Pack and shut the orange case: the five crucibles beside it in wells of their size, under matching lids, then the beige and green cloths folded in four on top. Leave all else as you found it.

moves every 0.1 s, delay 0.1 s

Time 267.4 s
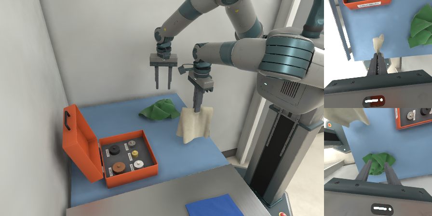C535 R499636485500600500400500503048e551515442 L536639441500600500464500593003e571547367

hold
hold
hold
hold
hold
Re498498504
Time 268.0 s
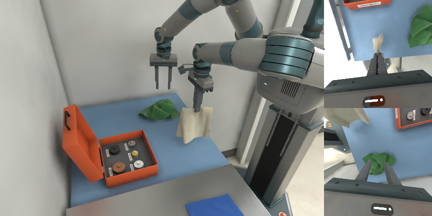C535 R499636485500600500400500503048e551515442 L536639441500600500464500593003e571547367

Re497490514
Re496483524
Re495480529
hold
hold
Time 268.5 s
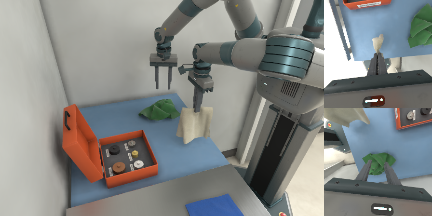C535 R499636485500600500400500503048e550511448 L536639441500600500464500593003e571547367

hold
hold
hold
hold
hold
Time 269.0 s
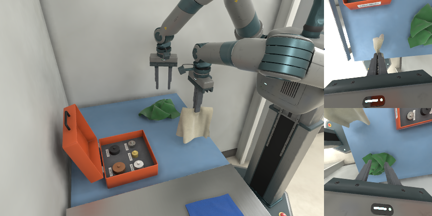C535 R499636485500600500400500503048e550509451 L536639440500600500464500593003e571547367

B501498500
B506491500
B513479500
B521466500
B527456500
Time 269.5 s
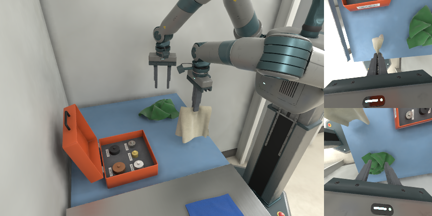C535 R497635486500600500400500503048e546509453 L534639442499600500464500593003e566547369

B530451500
B530451500
B527456500
B521465500
L506497497 B513477500
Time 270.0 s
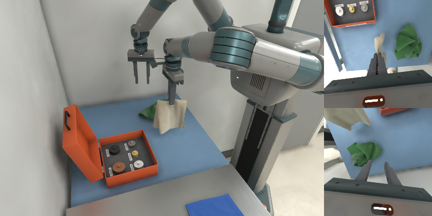C535 R470636501501600500400501503048e522508466 L507640457500600499464501593003e542547383

hold
hold
hold
hold
hold
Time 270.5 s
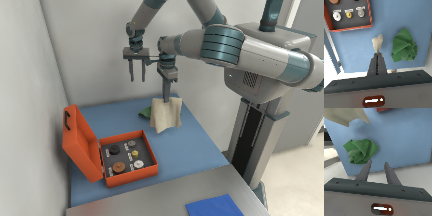C535 R466635503500600500400500503048e517508469 L503639459500600500464500593003e537546385

hold
hold
hold
hold
hold
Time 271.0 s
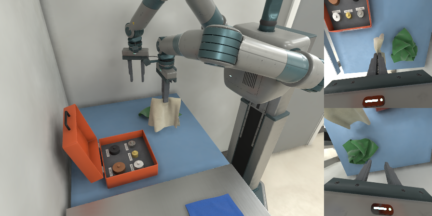C535 R465636504500600500400500503048e516508470 L502639460500600500464500593003e536547386

hold
hold
hold
hold
hold
